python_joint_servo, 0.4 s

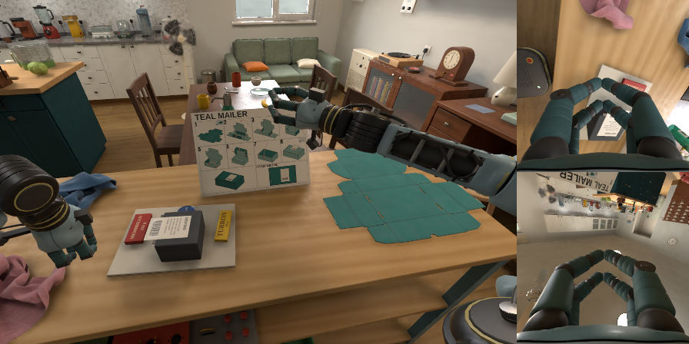R joints 48 88 -45 113 21 -3 -29, 602 -327 398, 93 37 3, -37 92 -12, 0, tips 19 -5 130, 19 8 131, -19 6 130, -19 -6 130. L joints 87 37 -85 93 74 -88 -125, 560 155 179, 26 6 -96, 97 -1 26, 0, tips 19 5 130, 19 -8 131, -19 -6 130, -19 7 130. Torso joints 734. Base. Head -27 38. Camera 131 -41 607, 70 -36 -61, -46 -89 0
right.servo_j([0.837, 1.532, -0.790, 1.973, 0.368, -0.049, -0.501])
right.gripper.move(0.000)
right.move_thumb(0.019, -0.005, 0.130)
right.move_index(0.019, 0.008, 0.131)
right.move_middle(-0.019, 0.006, 0.130)
right.move_ring(-0.019, -0.006, 0.130)
left.servo_j([1.522, 0.646, -1.477, 1.621, 1.286, -1.534, -2.180])
left.gripper.move(0.000)
left.move_thumb(0.019, 0.005, 0.130)
left.move_index(0.019, -0.008, 0.131)
left.move_middle(-0.019, -0.006, 0.130)
left.move_ring(-0.019, 0.007, 0.130)
torso.move(0.734)
base.move(0.000, 0.000, 0.000)
head.move(-0.473, 0.657)

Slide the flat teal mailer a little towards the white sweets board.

right.servo_j([1.170, 1.222, -1.173, 1.976, 0.875, -0.847, -1.544])
right.move_thumb(0.019, -0.003, 0.130)
right.move_index(0.019, 0.005, 0.129)
right.move_middle(-0.019, 0.003, 0.129)
right.move_ring(-0.019, -0.003, 0.129)
left.servo_j([1.522, 0.646, -1.477, 1.623, 1.286, -1.533, -2.179])
left.move_thumb(0.019, 0.002, 0.129)
left.move_index(0.019, -0.005, 0.129)
left.move_middle(-0.019, -0.003, 0.129)
left.move_ring(-0.019, 0.004, 0.129)
